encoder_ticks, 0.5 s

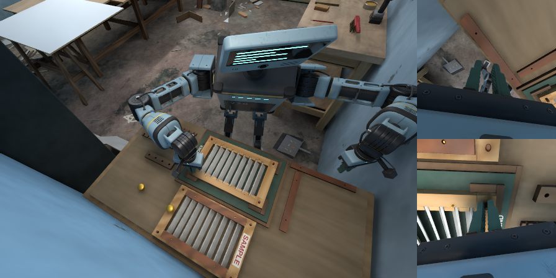R joints 129 45 -86 103 -83 98 61, 517 -222 930, 0 0 -100, -5 -100 0, 6. L joints 151 70 -103 110 -76 100 61, 453 379 980, 0 0 -100, 35 -94 0, 20. Torso joints 330. Base. Camera 832 -50 1675, -54 -14 -83, -17 98 -6
3517,2557,1068,3214,1099,3157,2743,6,3769,2839,880,3301,1188,3188,2745,20,330,0,0,2048

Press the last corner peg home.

3519,2556,1070,3213,1101,3160,2743,21,3769,2839,880,3301,1188,3188,2745,20,330,0,0,2048
